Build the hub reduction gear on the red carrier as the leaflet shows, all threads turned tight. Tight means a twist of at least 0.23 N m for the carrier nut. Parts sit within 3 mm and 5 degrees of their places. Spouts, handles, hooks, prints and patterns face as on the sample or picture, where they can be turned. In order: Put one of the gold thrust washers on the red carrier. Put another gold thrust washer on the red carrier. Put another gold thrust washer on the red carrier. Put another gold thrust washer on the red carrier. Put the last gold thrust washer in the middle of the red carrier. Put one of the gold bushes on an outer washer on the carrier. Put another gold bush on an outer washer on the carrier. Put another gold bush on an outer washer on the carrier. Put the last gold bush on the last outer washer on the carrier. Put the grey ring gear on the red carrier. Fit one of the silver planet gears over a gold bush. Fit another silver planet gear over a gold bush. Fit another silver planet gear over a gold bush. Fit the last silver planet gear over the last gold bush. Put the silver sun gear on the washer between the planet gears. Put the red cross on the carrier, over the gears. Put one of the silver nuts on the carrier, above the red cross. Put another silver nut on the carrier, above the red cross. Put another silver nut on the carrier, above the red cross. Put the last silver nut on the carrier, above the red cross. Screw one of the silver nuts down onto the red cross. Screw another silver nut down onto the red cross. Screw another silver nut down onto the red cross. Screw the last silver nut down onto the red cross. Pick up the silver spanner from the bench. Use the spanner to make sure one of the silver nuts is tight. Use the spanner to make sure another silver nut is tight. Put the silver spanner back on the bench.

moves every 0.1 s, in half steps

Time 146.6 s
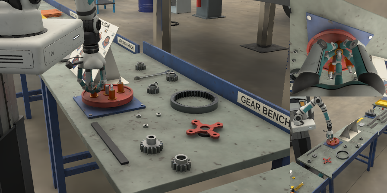C521 R447624596500600500522500598020t500482645i518494645m511515645r490514645l484494644e436466559

hold
Rt500499500m500501500r499500500
Ri501500500m500501500r499501500l499500500
Rt500497500i502499500m501502500r498502500l497499500
Ri503499500
Ri502499500l498499500
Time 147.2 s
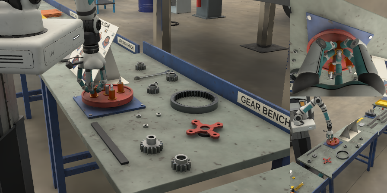C521 R447624596500600500522500598025t500479645i521493645m513517645r488517645l481494645e436466559

Rt500498500m501502500r498502500l498499500
R499496498t500498501i501500501m501502501r498502501l497499502
R499486498t500498501i501500501m501502501r498502501l497499502
R499470498t500498501i502500501m501502501r499502501l497499501
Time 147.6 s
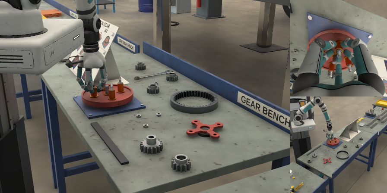C521 R447622596500600500522500598031t500476646i523493646m514519646r486519646l478492646e436465559

R501446497
R504428498l499500500
R517430498
R533444498
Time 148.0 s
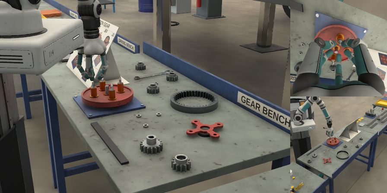C521 R449608596500600501522499598032t500476647i524493646m514519646r486520646l477492646e435456551

R557468500
R576490502
R591508500
R602514499
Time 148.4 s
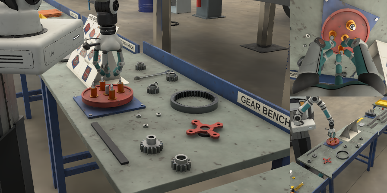C521 R466607596500600500522500598033t500476647i524493646m514520646r486520646l477492646e442456548

R606516499
R606516499
R605514500
R605514500
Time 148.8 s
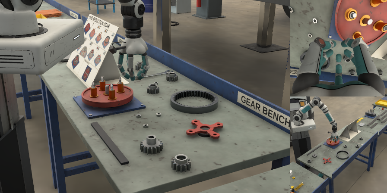C521 R490610596500600500522500598033t500476647i524493646m514520646r486520646l477492646e455463548

R604516498
R604516498
R603514500
R603514500
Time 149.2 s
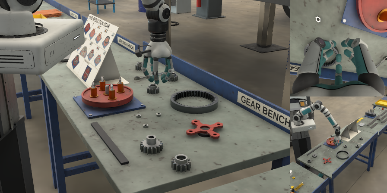C521 R513614596500600500522500598033t500476647i524493646m514520646r486520646l477492646e467472547

R605514500
R604516498
R600516500
R594516501
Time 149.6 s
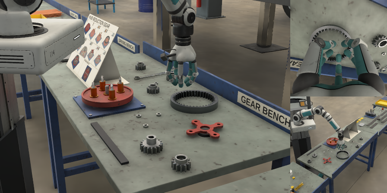C521 R533618596500600500522500598033t500476647i524493646m514520646r486520646l477492646e477485546

R578520501
R556526499
R531526499
R512520498
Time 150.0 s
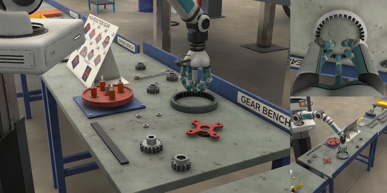C521 R546624596500600500522500598033t500476647i524493646m514520646r486520646l477492646e484497545

hold
R497500499
hold
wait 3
R496496497
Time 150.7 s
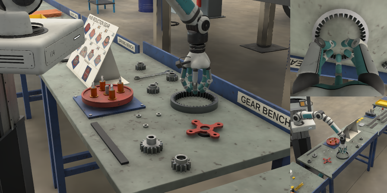C521 R546625596500600500522500598033t500476647i524493646m514520646r486520646l477492646e484498545

R495496498
hold
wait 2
Rt500495502i505498502m503505502r496504502l495499502
Rt500472506i527491506m517524506r483523506l473491506
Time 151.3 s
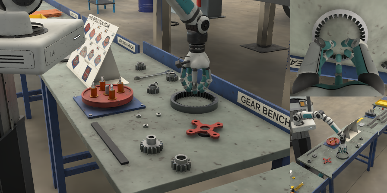C521 R546625596500600500522500598034t500475647i524492647m515520647r485520647l476492647e484498545

Rt500439499i552483502m534547502r468544502l445482502
Rt500425487i572476488m545562488r455562488l427476488
Rt500439479i564479479m539553479r461554479l437480479
Rt500463479i543486477m526535477r473537477l458487477
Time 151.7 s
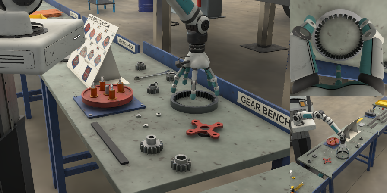C521 R546625596500600500522500598158t500399640i592470643m557579643r443578643l407470643e484498545

Rm512517485r487518485
hold
Rt500497496l497499497
Rt500499497m501501499
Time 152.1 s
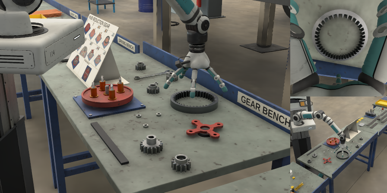C521 R546625596500600500522500598158t500384628i610464630m569595629r430596629l388464629e484498545

R497500499500498500500t500499499
R497508499
R497518499
R499530498
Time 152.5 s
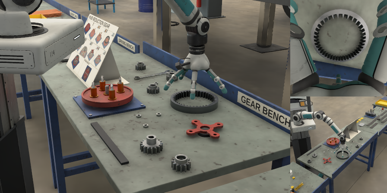C521 R546627596500600500521500598158t500383627i610464630m570596628r430596629l388464629e484500546

R497536499
R497528499
R497514499500498500500
R496504497
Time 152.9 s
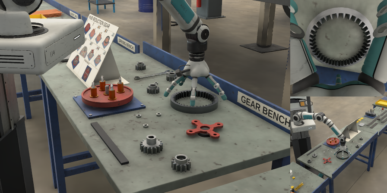C521 R546633596500600500520500598158t500383627i610464630m570596628r430596629l388464629e485505546

R496500497500500500500
hold
hold
R496510500t500502502i498501502m499498502r502498502l503500502
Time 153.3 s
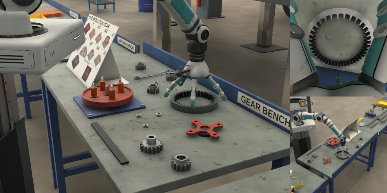C521 R546634596500600500520500598158t500383627i610464630m570596628r430596629l388464629e485505546

R494522501t500506505i494502504m496495504r504495504l506502504
R493520499t500509507i490503506m494492506r506492506l510503506
R497508499t500510508i488504507m493490507r507491507l511504507
Rt500511509i489503508m493491508r507491508l511504508
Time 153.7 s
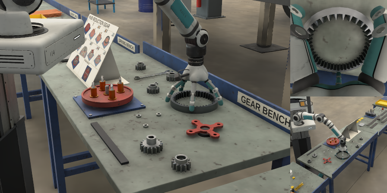C521 R545638597500600500520500598158t500393635i600468637m563587635r437587635l399467636e485508547

Rt500511508i495501504m493491508r506491508l510503508
Rt500505504i497501503m497496504r504495505l504501504
Rt500501500i498501501m499498501r502497502l501500501
R496500497t500508503i485505506m492489505r508489505l513504505
Rt500517506i473509510m484478509r515478509l526508509
Rt500522508i467511511m480473510r520473510l533511510
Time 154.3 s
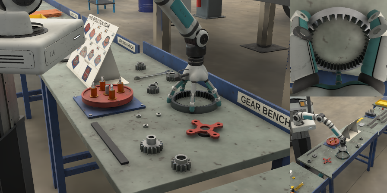C521 R545637597500600500520500598158t500401640i595469640m558581640r442581641l405469641e485508547

Rt500523508i464512511m479471510r521471510l535511510
Rt500523508i463512511m479470510r521470510l535511510
R498498496r521470510l535511510
R498490496
R496478497
R497454499
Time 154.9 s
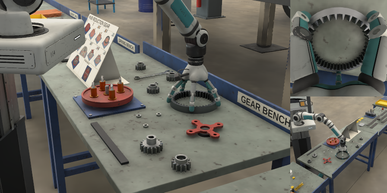C521 R545636596499600499520501598158t500401641i595469640m558581640r442581641l406470641e485507547

R496428502
R489410501i464511511m480471510r520471510l534511510
R477402499
R467412502t500522508i465510511m481471510r520472510l533510510
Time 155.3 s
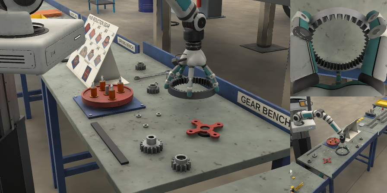C521 R542620597500600500520500598158t500401641i595469640m558581640r442581641l406470641e482494545

R456430503500498500500
R441450501
R431456504t500521507i467510510m482473510r518473510l532510510
R421466502m482474510r518474509l531510509
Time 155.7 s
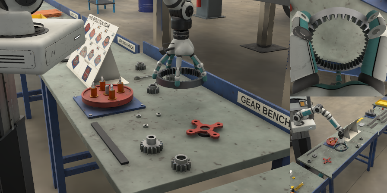C521 R529611598500600500520500598158t500401641i595469640m558580640r442580641l406469641e475480545

R417474502
R416480501
R417482502500498500500
R415482503
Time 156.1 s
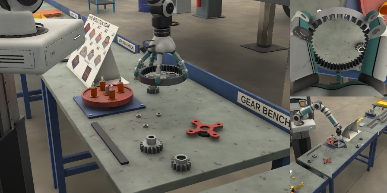C521 R511609599501600500519500598158t500401641i595469640m558581640r442580641l406470641e467471546

R414482502
R414482502
R414482502501498502500
R415480503
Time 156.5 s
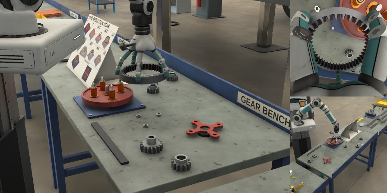C521 R495608600500600500518500598158t500401641i595469640m558581640r442580641l406470641e458465548

R415480503
R414482502
R414484502498498501500
R414484502r517474509l531509509
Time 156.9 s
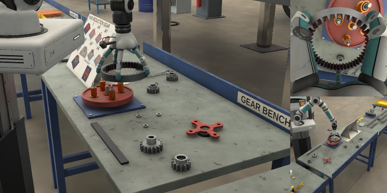C521 R475606601500600500517500598158t500401641i595469640m558581640r442580641l406470641e449460549

R417488502
R426496502
R438502500
R461506499i466510510m483473509
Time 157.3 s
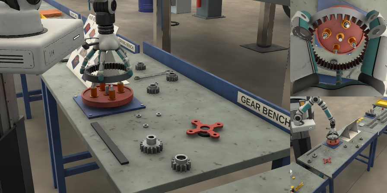C521 R461607602500600500517500598158t500401641i595469640m558581640r442580641l406469641e441458551

R481506499
R495502498
hold
hold
Rt500522508m483473510l532509510
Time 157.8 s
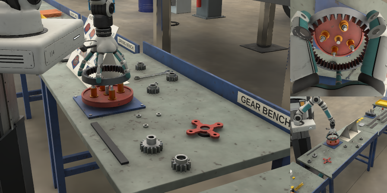C521 R459610602500600500517500599158t500400640i595469640m558580640r442580641l406469641e440459552

hold
hold
R501490497
hold
R501490497t500521507m484474509r516475509
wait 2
R500496500t501522507i465510510m483473509
R500502500
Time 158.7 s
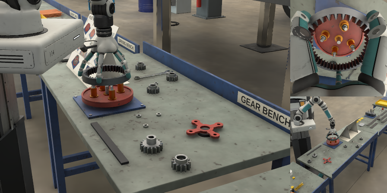C521 R459610602500600500517500598158t500400640i595469640m559580640r442580641l406469641e440460552

R502512499502500499500
R501518497
R498522496
R499522498
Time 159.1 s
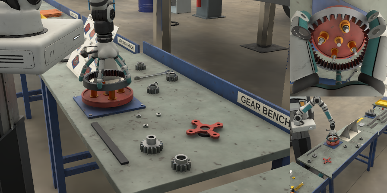C521 R460616602500600500517500598158t500401640i595469640m558580640r442580641l406469641e442463555

R499522498
R499522498
R499520498
R499520498t501522508i466509510m484474509l532508510
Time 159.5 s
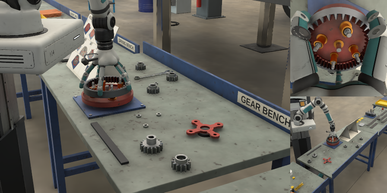C521 R460623602500600500517500598158t500401640i595469640m558580640r442580641l406469641e443469559

R499516498
R498512496
R499502498t501522508m485475509r515477509l531508510
R499498498
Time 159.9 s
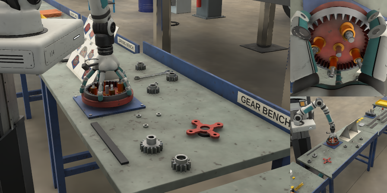C521 R460627602500600500517500599158t500400640i595468640m558580640r442580641l406469641e444472561

Ri467509510m486476509
hold
hold
R499490498500500500500
hold
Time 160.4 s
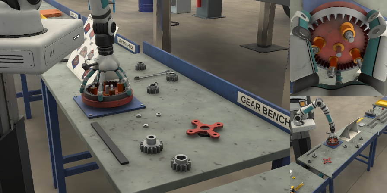C521 R459627602499600500517500598158t500400640i595468640m559580640r442580641l406469641e444472561

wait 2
R499498498t500513505i480505507m491485506r509487506l519505507
Rt500502501i497501502m499498502r501498502l503501502
R499498498t500499500i501500500m500501500r500501500l499500500
Rt500499500
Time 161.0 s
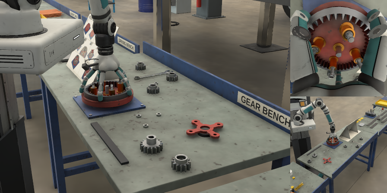C521 R460627602500600500517500598158t500397639i598468639m560582639r441582640l403468639e444472561

Rt500500499i500500499m500500499r500500499l500500499
Rt500500499l500500499
Rt500497497i503499497m502503497r498503497l497499497
Rt500492493i508498494m506508493r494507493l492497494
Rt500491493i509498494m506508494r494507494l491497494
Rt500495496i505499496m504505496r496505496l494498496
